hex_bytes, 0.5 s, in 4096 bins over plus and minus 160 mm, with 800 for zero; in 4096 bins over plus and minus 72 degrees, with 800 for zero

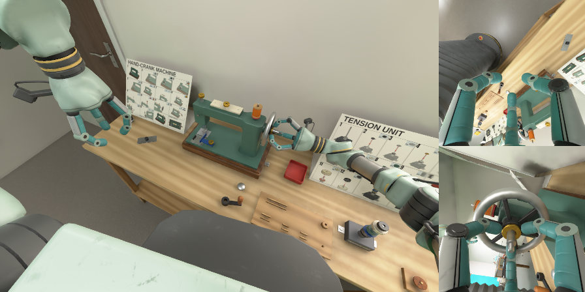R 201 481 469, -90 0 43, -11 97 -23, 36, tips 0 -27 133, 23 12 133, -23 11 132. L -259 297 286, 0 100 -1, -69 1 72, 40, tips 0 28 146, 24 -14 147, -24 -14 146. Base. Head 16 51. Camera 695, 0 77 63, 100 0 0

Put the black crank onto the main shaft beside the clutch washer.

7FC800689800800800B8780080080080880D8017E7814801803803801800800800B83800800800800800800800800800800800800800800
